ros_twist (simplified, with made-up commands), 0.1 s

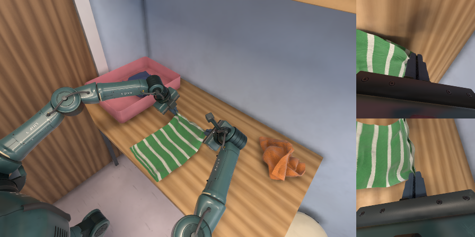R 711 -83 858, 33 65 -69, 90 1 43, 2. L 712 113 848, 43 -10 -90, 90 -1 43, 3. Base. Camera 252 -340 1475, 50 47 -72, 70 -72 2

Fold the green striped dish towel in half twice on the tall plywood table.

right_twist: {linear: {x: -0.038, y: 0.008, z: 0.039}, angular: {x: 0.19, y: 0.04, z: 0.09}}
right_gripper: {position: 0.002}
left_twist: {linear: {x: -0.038, y: 0.010, z: 0.031}, angular: {x: 0.02, y: 0.08, z: 0.00}}
left_gripper: {position: 0.000}
cmd_vel: {linear: {x: 0.000, y: 0.000}, angular: {z: 0.00}}
